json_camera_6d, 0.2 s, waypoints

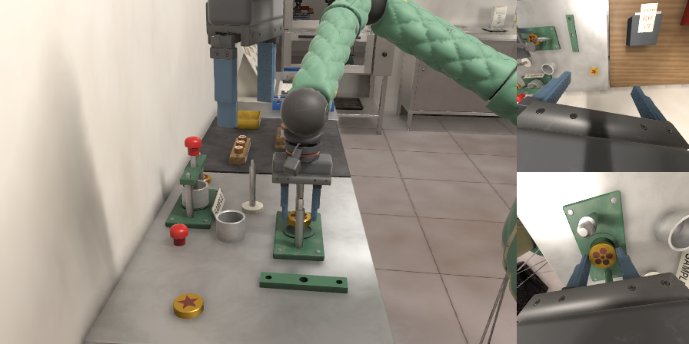R 82 82 950, -1 92 38, -100 -4 6, 47. L -12 -82 566, -1 92 38, -35 35 -87, 110. Camera 491, 1 -92 -38
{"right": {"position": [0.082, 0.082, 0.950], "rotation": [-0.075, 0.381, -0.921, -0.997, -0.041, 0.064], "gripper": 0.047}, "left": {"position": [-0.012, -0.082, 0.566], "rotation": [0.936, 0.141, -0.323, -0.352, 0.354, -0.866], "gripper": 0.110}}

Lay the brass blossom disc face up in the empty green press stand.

{"right": {"position": [0.082, 0.087, 0.952], "rotation": [-0.075, 0.382, -0.921, -0.997, -0.041, 0.064], "gripper": 0.037}, "left": {"position": [-0.012, -0.082, 0.565], "rotation": [0.936, 0.142, -0.322, -0.352, 0.354, -0.866], "gripper": 0.110}}
